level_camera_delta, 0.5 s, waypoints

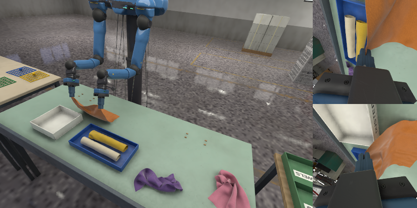R -573 646 944, 12 79 -60, 45 49 74, 2. L -330 648 829, 0 84 -55, 42 50 76, 2. Base. Camera 824, 5 58 81, 100 -8 0

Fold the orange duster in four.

R512535510496492508499 L509534501497498503499 B500500500
